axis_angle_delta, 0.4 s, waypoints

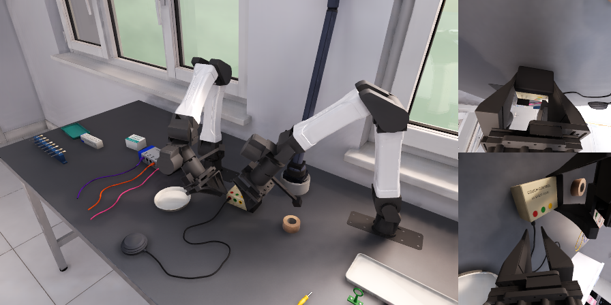R 209 -165 53, 1 64 -77, 3 77 64, 25. L 168 -70 21, -3 -53 -85, 100 -5 0, 60. Camera 857 263 663, -73 -45 -51, -52 85 -1

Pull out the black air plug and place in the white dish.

right position: -0.6 1.8 -2.3; rotation: 0.84 -0.12 0.53 1.0
left position: 0.0 0.0 0.0; gripper: 5.0
